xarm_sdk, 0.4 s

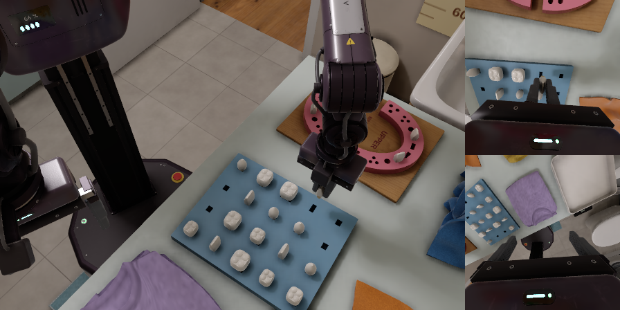R 488 -134 332, 1 1 -100, 1 -100 -1, 110. L 495 315 95, 0 0 -100, 90 43 0, 13. Base. Camera 788 -42 831, -50 27 -82, 49 87 -1
right.set_servo_cartesian([487.6, -134.0, 331.7, -179.6, -0.4, 0.3])
right.set_gripper_position(850)
left.set_servo_cartesian([495.3, 315.1, 95.0, -179.9, 0.0, 115.5])
left.set_gripper_position(100)
base.move(0.0, 0.0, 0.0)

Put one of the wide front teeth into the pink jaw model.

right.set_servo_cartesian([487.5, -132.9, 331.8, -179.7, -0.4, 0.3])
left.set_servo_cartesian([494.9, 402.5, 108.7, -179.7, -0.2, 109.6])
left.set_gripper_position(0)
base.move(0.0, -0.1, 0.0)
